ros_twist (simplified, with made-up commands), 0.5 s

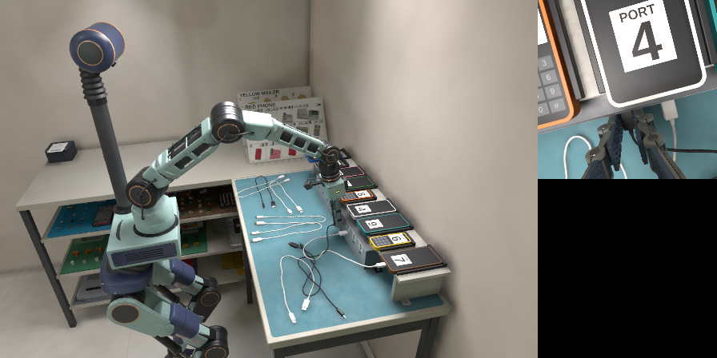R 660 -76 62, 18 -1 -98, -4 -100 0, 16. Base. Camera 190 -1113 871, 18 85 -49, 97 -23 -4

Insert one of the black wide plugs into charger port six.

twist: {linear: {x: -0.006, y: 0.001, z: 0.001}, angular: {x: 0.00, y: 0.00, z: 0.00}}
gripper: {position: 0.028}
cmd_vel: {linear: {x: 0.000, y: 0.000}, angular: {z: 0.000}}
